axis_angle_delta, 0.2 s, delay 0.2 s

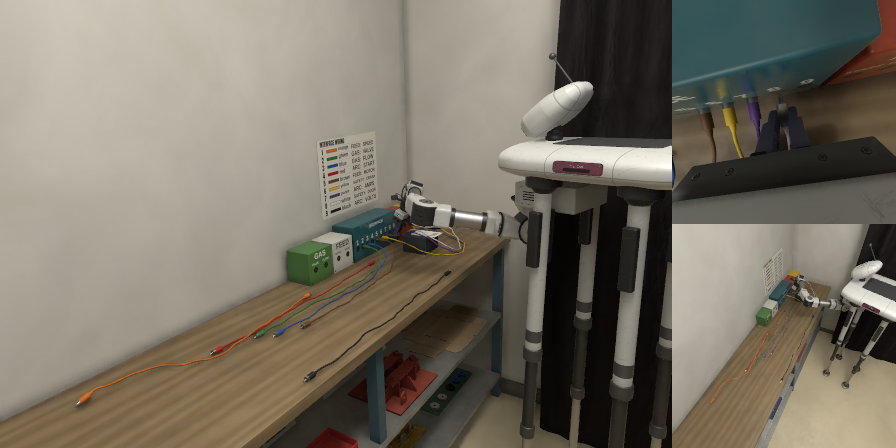R 860 45 62, 41 11 -91, 28 -96 0, 14. Base. Camera -655 1452 668, 79 -56 -26, -59 -80 -7

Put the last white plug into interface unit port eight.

position: 0.6 0.3 0.2; rotation: 0.24 -0.97 0.10 0.1; gripper: 0.0
base: 0.0 0.0 0.0
